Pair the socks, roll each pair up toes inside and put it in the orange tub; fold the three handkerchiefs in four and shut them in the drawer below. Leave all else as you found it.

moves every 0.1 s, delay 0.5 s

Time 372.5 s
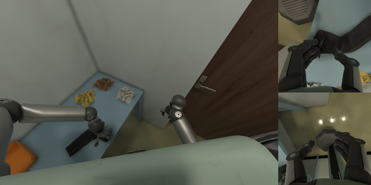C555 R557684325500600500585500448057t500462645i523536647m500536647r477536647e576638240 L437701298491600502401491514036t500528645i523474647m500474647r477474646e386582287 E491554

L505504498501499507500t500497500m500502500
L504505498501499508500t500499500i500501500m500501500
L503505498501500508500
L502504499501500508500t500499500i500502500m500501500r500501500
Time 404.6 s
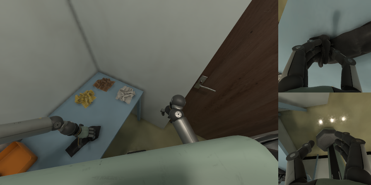C555 R557684325500600500585500448057t500462645i523536647m500536647r477536647e576638240 L409708298516599504404517476019t500519645i523483647m500482646r477483647e366578260 E491554

hold
Lm500499500
hold
hold
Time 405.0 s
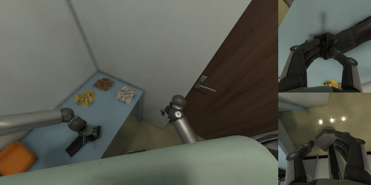C555 R557684325500600500585500448057t500462645i523536647m500536647r477536647e576638240 L414700299495600499403495476029t500524645i523477647m500477647r477477647e371577270 E491554

hold
hold
L503500501500502503500t500503500i500497500m500497500r500497500
L506501504500503505500t500506500i500494500m500494500r500494500
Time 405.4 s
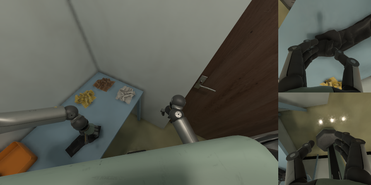C555 R557684325500600500585500448057t500462645i523536647m500536647r477536647e576638240 L415699299492600498403492476036t500528645i523474647m500474647r477474647e372578272 E491554

L508502507499504507500
L509503509498506509500
L510505508498507511500
L510506508499507511500
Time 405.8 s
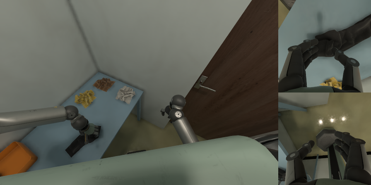C555 R557684325500600500585500448057t500462645i523536647m500536647r477536647e576638240 L415699299492600498403492476036t500528645i523474647m500474647r477474647e372578272 E491554

L509507506499507511500
L507508504499507512500t500500499
L505509502499507511500
L503509501499506509500
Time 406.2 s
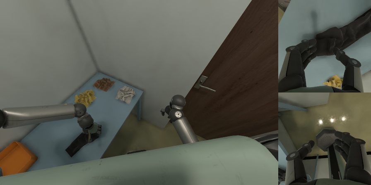C555 R557684325500600500585500448057t500462645i523536647m500536647r477536647e576638240 L417700302482598497403482483047t500533645i523468647m500469647r477468647e379581281 E491554

L501509500500503506500
L500509499500501503500t500500501e513506505
L500508498
L500505499500500501500
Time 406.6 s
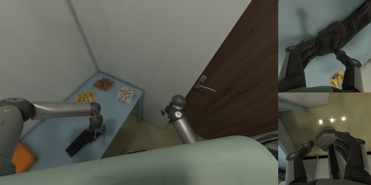C555 R557684325500600500585500448057t500462645i523536647m500536647r477536647e576638240 L420704305465594498406465493048t500534645i523468647m500468647r477468647e393587291 E491554

hold
hold
hold
L500500499
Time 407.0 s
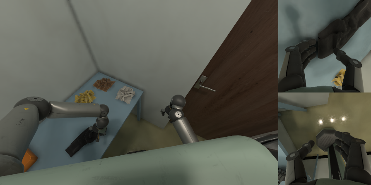C555 R557684325500600500585500448057t500462645i523536647m500536647r477536647e576638240 L420708306456590499410456499048t500533644i523468647m500468647r477468647e401591295 E491554

hold
hold
hold
L501500499
Lt500497500i500502500m500502500r500502500
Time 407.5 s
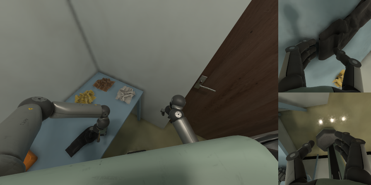C555 R557684325500600500585500448057t500462645i523536647m500536647r477536647e576638240 L420709306456590499410456499048t500533645i523468647m500468647r477468647e403592295 E491554

L499501499500499498500t500498500i500501500m500501500r500501500
L498503500500499497500t500494499i500503500m500503500r500503500
Lt500491498i500505499m500505499r500505499
hold
L498501499500500502500t500490497i500506499m500505499r500505499
L500500499500500503500t500494499m500504500
